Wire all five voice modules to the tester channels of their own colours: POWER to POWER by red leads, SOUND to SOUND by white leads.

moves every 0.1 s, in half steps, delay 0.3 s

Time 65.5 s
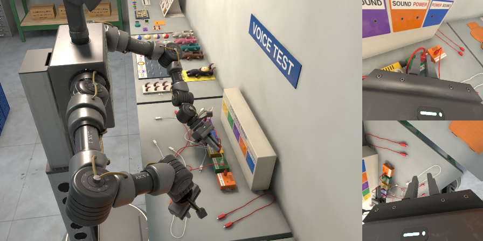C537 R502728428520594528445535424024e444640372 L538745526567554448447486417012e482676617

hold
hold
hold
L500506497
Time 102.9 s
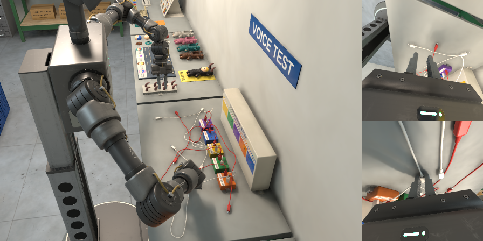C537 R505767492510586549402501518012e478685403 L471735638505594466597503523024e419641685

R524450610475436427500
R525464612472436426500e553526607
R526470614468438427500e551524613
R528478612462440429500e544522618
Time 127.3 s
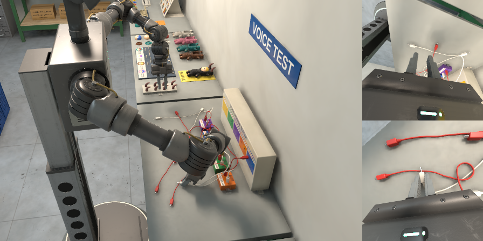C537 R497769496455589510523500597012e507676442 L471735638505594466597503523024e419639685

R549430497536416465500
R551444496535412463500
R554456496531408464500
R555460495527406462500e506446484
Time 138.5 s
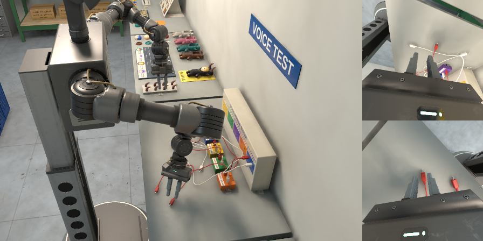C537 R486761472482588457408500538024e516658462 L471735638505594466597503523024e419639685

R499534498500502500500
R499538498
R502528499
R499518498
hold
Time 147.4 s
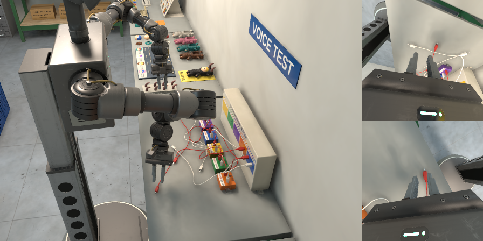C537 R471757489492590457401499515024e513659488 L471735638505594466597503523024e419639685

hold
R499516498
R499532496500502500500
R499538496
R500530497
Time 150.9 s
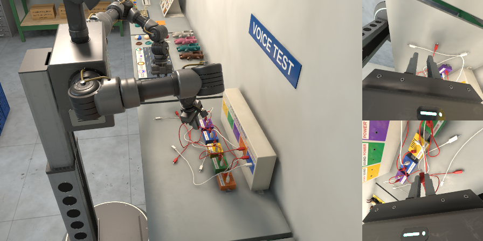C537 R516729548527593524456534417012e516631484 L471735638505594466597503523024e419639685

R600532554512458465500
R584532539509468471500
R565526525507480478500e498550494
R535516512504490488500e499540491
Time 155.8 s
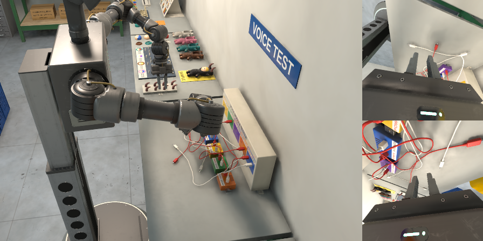C537 R501746557487587548432527432024e515660468 L471735638505594466597503523024e419639685

R489524498496506512500
R497506500
hold
hold
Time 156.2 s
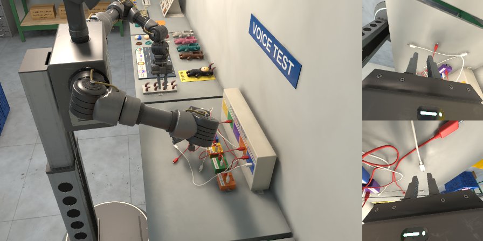C537 R490760556469583546418501443024e511672469 L471735639505594466597503523024e419639685

R503518500502500499500
R503536500503498500500
R502542499
R502534499503500500476
R500518500
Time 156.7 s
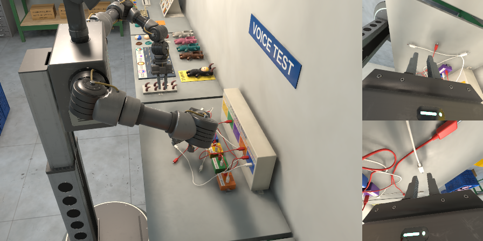C537 R490762556469583546417500443024e511673470 L471735638505594466597503522024e419639685

R497508500500500500500
R500500500
hold
hold
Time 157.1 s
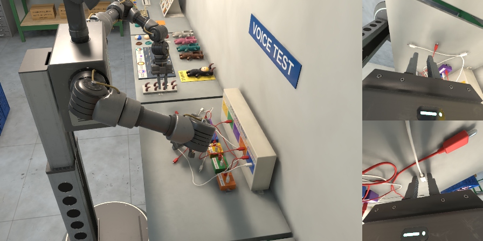C537 R490768556468582547418500443024e509678470 L471735638505594466597503522024e419639685

R502494499
R508466497500502500500
R519432492498508501500
R539406479490532503500
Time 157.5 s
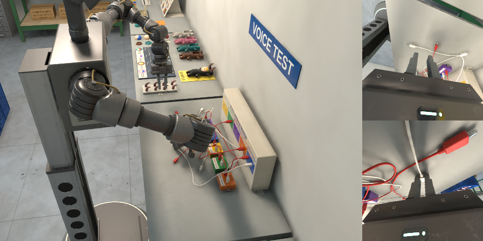C537 R490769556468582547418500443012e509678470 L471735638505594466597503523024e419639685

R560400467481560504500e526432450
R580410458477584506500e520438445
R591426452481594508500e512450445
R599444450489598508500e504468443
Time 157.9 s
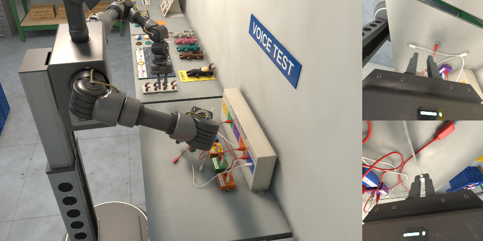C537 R495755553474584547411497455012e512671466 L471735639505594466597503523024e419639685

R603456449495602506500e500476448
R602468450502602506500e495490452
R603476452509602506500e492500454
R601484456516600506500e488516455
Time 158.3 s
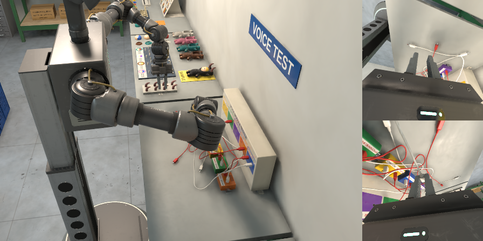C537 R513741544499589546402490517012e514661454 L471735638505594466597503522024e419639685

R602490457525598504500e484524460
R594500463530592504500e482534464
R586506469533582501500e480540472
R571510482529564499500
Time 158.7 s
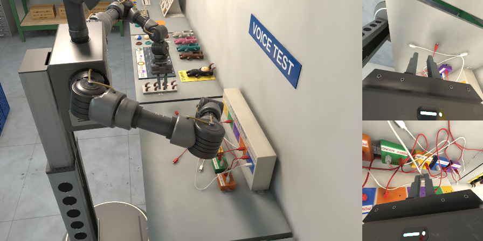C537 R533737535527586543436483575012e513661445 L471735638505594466597503523024e419639685

R555512491522544499500
R530510498512524499500
hold
R501500502
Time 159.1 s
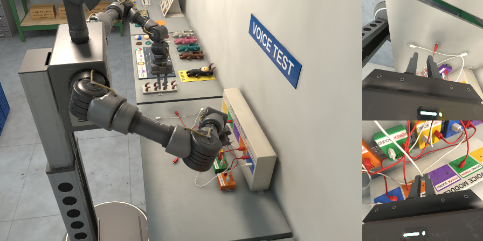C537 R548737529546579540477467591012e510668439 L471735638505594466597503523024e419639685

hold
hold
R506500501
R511498505
R515498504
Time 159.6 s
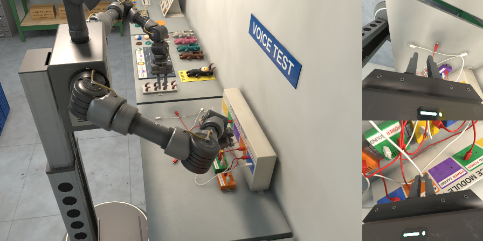C537 R552739529551577539487462592012e509670439 L471735638505594466597503523024e419639685

R515498504
R516500501
R516500501
R518500502
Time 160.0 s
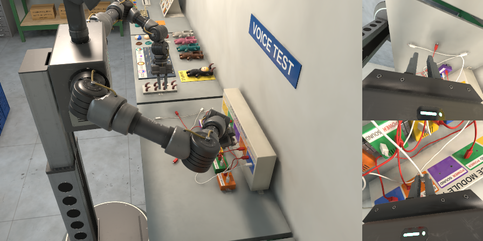C537 R554738530551577539486462592012e509670440 L471735638505594466597503523024e419639685

R522498504
R528498505
R529498506
R533498506e506492515
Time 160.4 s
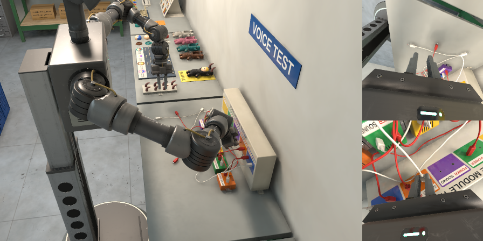C537 R557739530550577539486462592012e509670442 L471735638505594466597503522024e419639685

R536498506
R538498505
R535498505
R514498502
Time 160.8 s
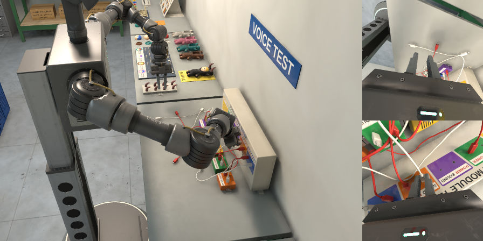C537 R559739530549578539486463592012e510669444 L470734638505594466597503522024e419639685

R494498499
R492498499
hold
hold
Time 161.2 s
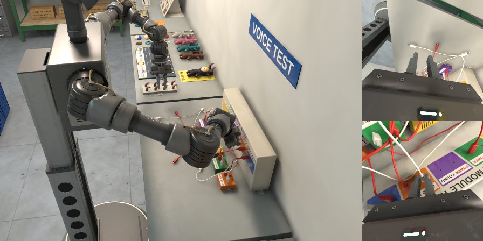C537 R559739531549578539486463592012e510669444 L471735638505594466597503523024e419639685

R493496500
hold
R493496500500500500512
hold
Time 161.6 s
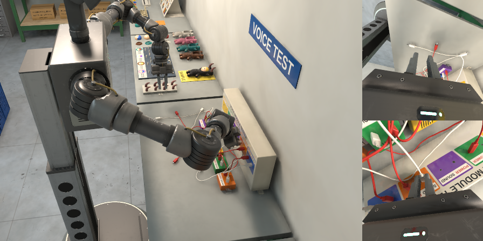C537 R559739531551577539486462592012e510670443 L471735639505594466597503523024e419639685

hold
hold
R491490491 L513512494512498504500
R475466476500498500500 L532530482534496510500
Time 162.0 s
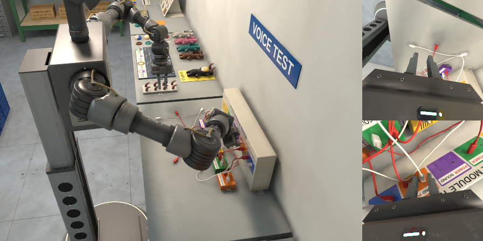C537 R558738531551577539487462592024e510670443 L471735638505594466597503522024e419639685

R463450451493488497500e498458445 L550548470553494516500
R460452423481472494500 L561560464567492519500
R461462403471460494500 L564566462571490521500
R459468387467452491500 L561572464572490518500
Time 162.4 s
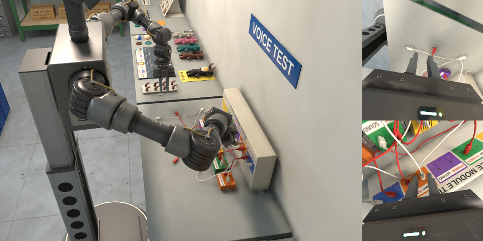C537 R555734528551577539485463592024e509668440 L475739637501598479597504525024e427639683

R459472380467450491500 L551574469566492514500
R459476377469450490500e455448402 L534566479551494510500e606570339
R459476377470452492500 L518550487536496506500e562554383
R459474377473452492500 L508528497
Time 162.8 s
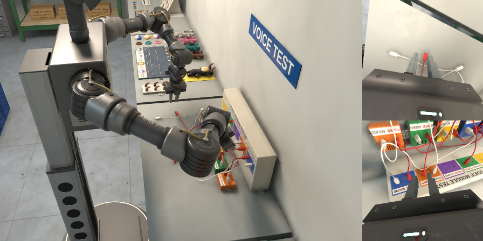C537 R547727509545581537459481589024e507658425 L487752630488596524594504533024e467646658

R459476377474452494500 L501510502507500500500
R461478376474450494500
R464480376474448494500
R464484373474446494500
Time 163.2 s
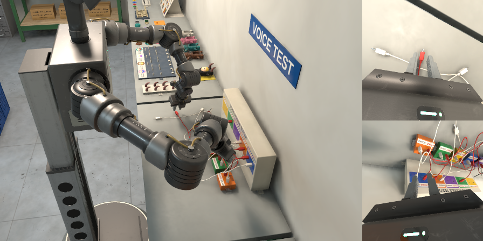C537 R540722485538586535432500573024e496649406 L490761627483588544594500535024e482656634

R464486376477446495500
R464490381477442495500
R469498397479444495500 L500500500
R477510423482450496500
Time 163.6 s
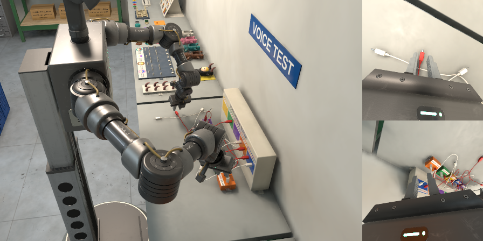C537 R532718460530590531411514543024e481643390 L490761628484588544594500535024e482657633

R486518449486462498500
R494514475492478499500
hold
R498500501
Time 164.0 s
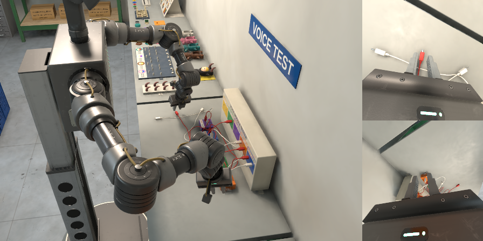C537 R527718441522593529403521507024e468641381 L490761628484588544594500535024e482657633

hold
hold
L498514501
L498532501
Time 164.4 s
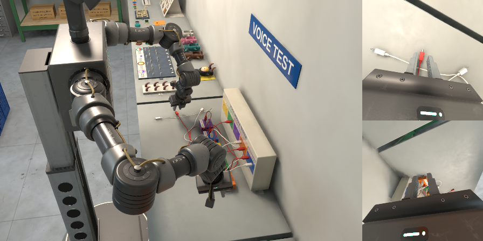C537 R526720439521594528402522500024e467641381 L490761628484588544594500535024e482657633

L497540502
L498536501500500500476
L500522500
hold
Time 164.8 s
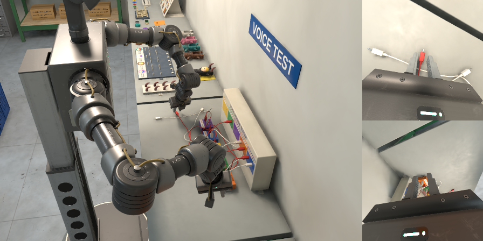C537 R526720439521594528402522500024e467641381 L490765628484588544594500535024e482659633

L500502500
L500500500
L505478494
L511444485498502501500
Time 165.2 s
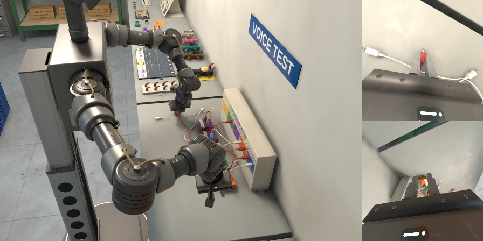C537 R526720439521594528402522500024e467641381 L490768628484588544594500535012e482662631

L527416462491516501500e519426496
L539408438484536502500e526402484
Re503494500 L554414413480554502500e527406469
L561428403478560501500e522428465
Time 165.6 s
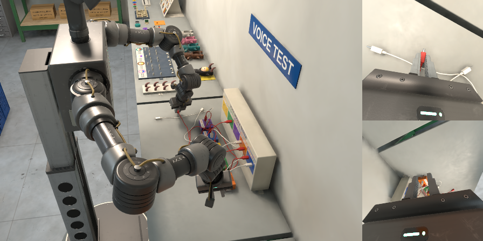C537 R526720439521594528402522500024e467641381 L492762626484589544594500534012e482659632

L566442397480564499500e518444460
L569454397482564496500e515460462
L574462394484566494500e514476461
L573472392487566492500e513482456
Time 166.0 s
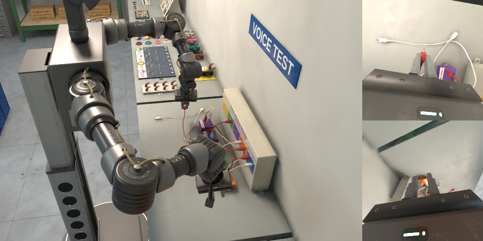C537 R526720439521594528402522501024e467640381 L502746609498594534600503499012e487642627

L577476391489570488500
L579480393492570486500
L581486393496572483500
L585492396499572481500
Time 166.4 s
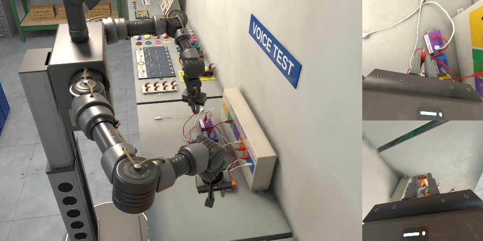C537 R526720439521594528402522500024e467640381 L517739588514596522589497454012e490636619

R500500500 L586498403504574478500e508498443
L587502412506574474500e508510453
L580506433507564475500e504518470
L569512459505548479500e501530492
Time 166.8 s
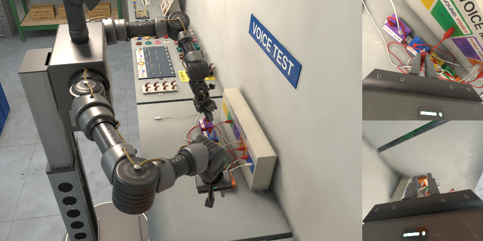C537 R526720439521594528402522501024e467640381 L533737567532594508556488418012e492634608

L544512483504530485500e500524500
L520508498e501514504
Le500508507
hold
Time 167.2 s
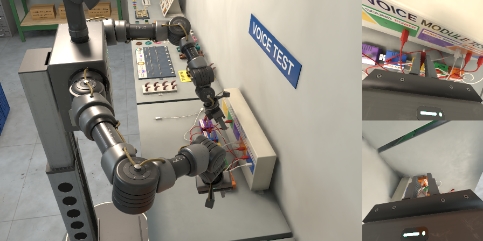C537 R526720439521594528402522501024e467640381 L548738554547588497518487402012e493637600

hold
L508502504
L518502504
L521500505
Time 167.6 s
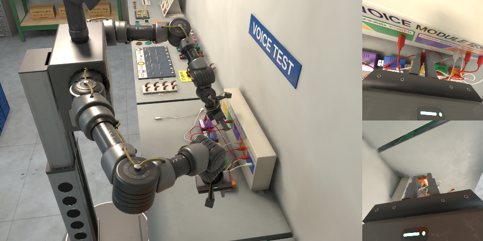C537 R526720439521594528402522501024e467640381 L549738554549587496514487402012e493639601

L517498503
L514498502
L514500502
L520500503
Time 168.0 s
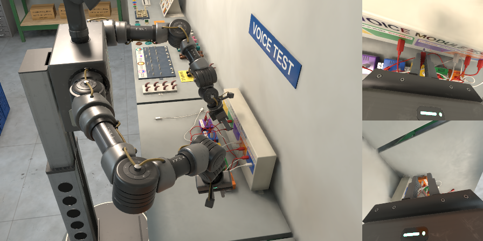C537 R526720439521594528402522501024e467640381 L552739555549587496514487402012e493640601

L523500505
L529498506e499514498
L535498507e498518504
L540498508
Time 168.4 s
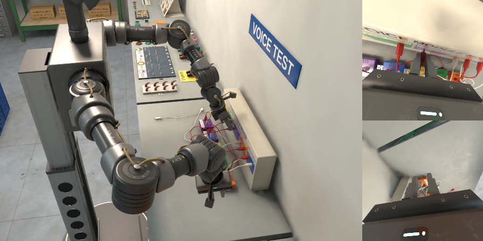C537 R526720439521594528402522500024e467640381 L555739555548588496514487402012e493641600

L540498508
L543498509
L537498508500498493500
L518498504
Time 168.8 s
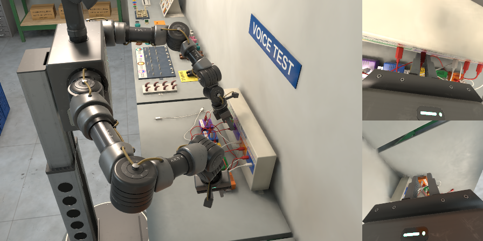C537 R525719439521594528402522500024e467640381 L556739555546589495514487402012e493643600

L497498502
L493498500
L493498500
hold
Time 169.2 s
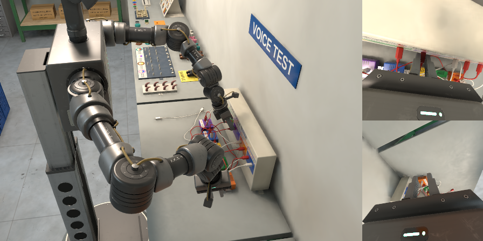C537 R525719439521594528402522501024e467640381 L556739555546589495514487402012e493644600

hold
hold
L493498500501500502512
hold
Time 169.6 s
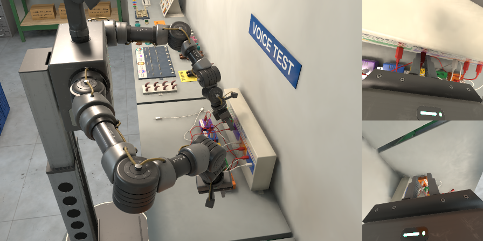C537 R526720439521594528402522501024e467640381 L556739555549587495514487402012e493643601

hold
hold
hold
hold
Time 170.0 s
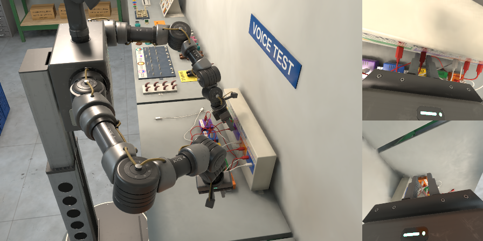C537 R526720439521594528402522501024e467640381 L556739555548588496514487402023e493643601

L491484501
L470456506500498500500
L442442526500490503500
L416454555500476507500
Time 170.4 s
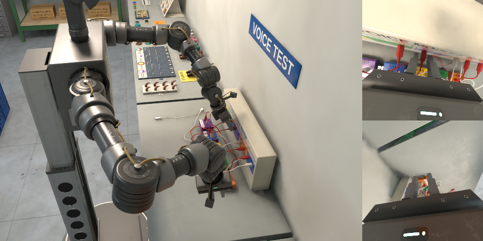C537 R526720439521594528402522500024e467640381 L555739555548588496514487402024e493643601

L409478582501466512500e490468556
L412496601503460510500e487480558
L425512612503460510500e482488564
L435520619504460509500
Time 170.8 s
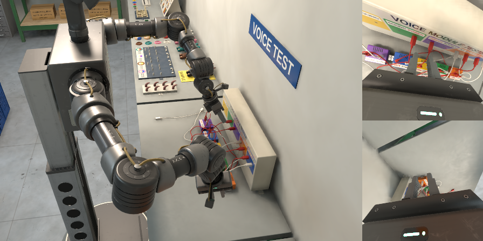C537 R526720439521594528402522500024e467640381 L543730562546589500524488404024e492635609

L443528624504462509500
L450534626505462507500
L464540626505462504500
L472548627508462504500e478526552
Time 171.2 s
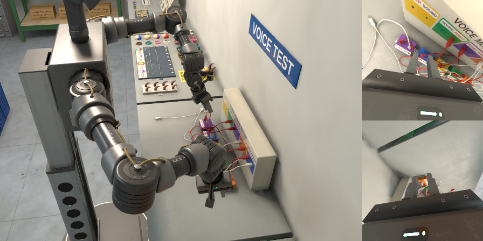C537 R526720439521594528402522501024e467640381 L529732584538591513549492413024e489632621

L485554624508462504500
L494560619508462501500
L505568611509462499500e477570533
L514572603510464497500
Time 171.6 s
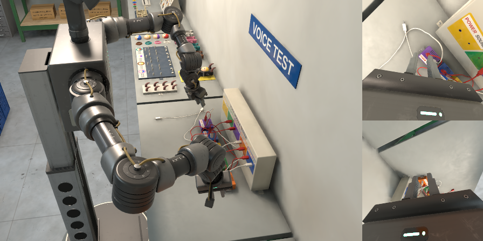C537 R526720439521594528402522500024e467640381 L522740609531592525570497429024e484637634

L518570581508470497500
L521562554508476497500
L515544528506486498500
L509522509
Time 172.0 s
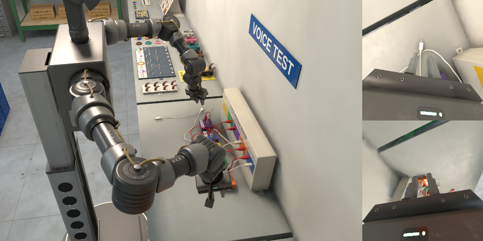C537 R526720439521594528402522500024e467640381 L523753630523590538586500449024e480649640

hold
L500500500499500498500
hold
hold
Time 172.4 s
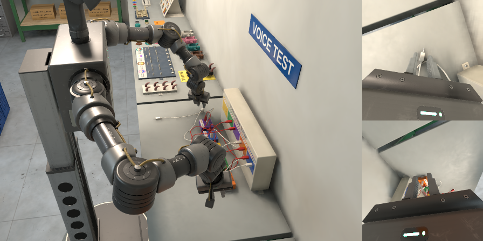C537 R526720439521594528402522501024e467640381 L526761635520588542590501456024e480657637

L502516499
L503530498
L502536499
L500528500
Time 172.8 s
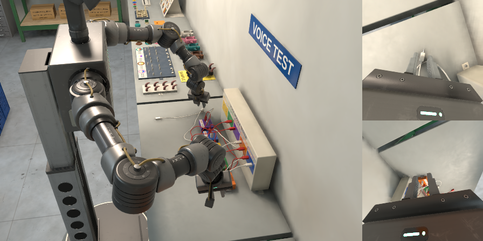C537 R526720439521594528402522500024e467640381 L526761636520589542590500456024e480657637

L500516503
L500506500
L500500500
L499500498498500501476
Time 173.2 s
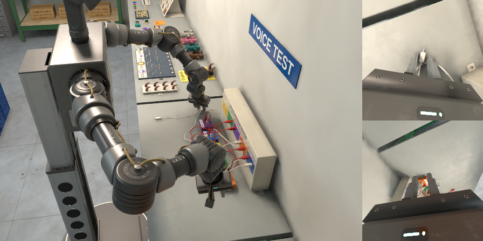C537 R526720439521594528402522500024e467640381 L526768636520589542590500456024e480661635

hold
L500500500500500500500
hold
hold
hold
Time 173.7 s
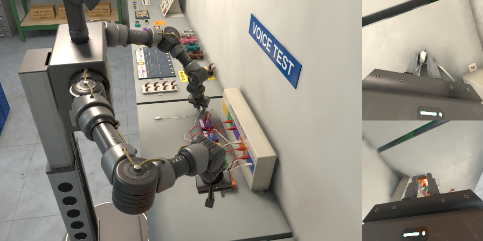C537 R526720439521594528402522501024e467640381 L526768636520589541590500456021e480662635

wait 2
L501464494
L500424486498504501500
L500394466497518502500e505418524
L498388442496532505500e506408518
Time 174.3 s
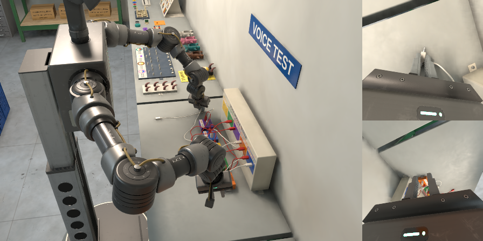C537 R526720439521594528402522501024e467640381 L526768636520589542590500456012e480662635

L501396418496546505500
L507408399495556503500
L514432385497566502500
L527454378497572500500
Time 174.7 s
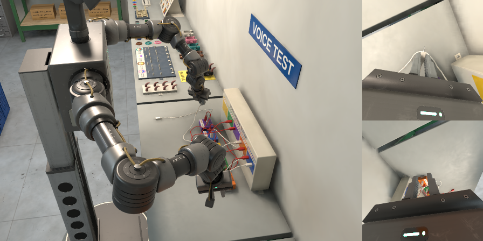C537 R526720439521594528402522500024e467640381 L526750629524590538585500447012e481649639

Re502500499 L546480384500574497500e517482468
L560498398501572494500e520496469
L566514434503558493500
L561520464501540492500
